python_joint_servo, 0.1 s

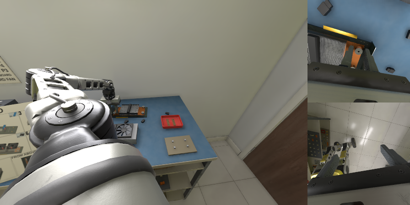R joints 50 87 -20 128 -72 115 -137, 280 -356 1143, 0 0 -100, 0 -100 0, 110. L joints 88 110 -116 73 -80 64 -158, 151 689 885, 0 0 -100, -88 48 0, 28. Torso joints 471. Base. Head 57 36. Camera 87 74 1360, 44 68 -58, 84 -54 0
right.servo_j([0.875, 1.526, -0.348, 2.227, -1.253, 2.000, -2.389])
right.gripper.move(0.110)
left.servo_j([1.536, 1.919, -2.027, 1.266, -1.397, 1.113, -2.764])
left.gripper.move(0.028)
torso.move(0.471)
base.move(0.000, 0.000, 0.000)
head.move(1.000, 0.620)

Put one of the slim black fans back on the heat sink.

right.servo_j([0.874, 1.528, -0.348, 2.227, -1.253, 1.998, -2.391])
left.servo_j([1.527, 1.929, -1.998, 1.277, -1.407, 1.132, -2.760])
head.move(0.997, 0.620)
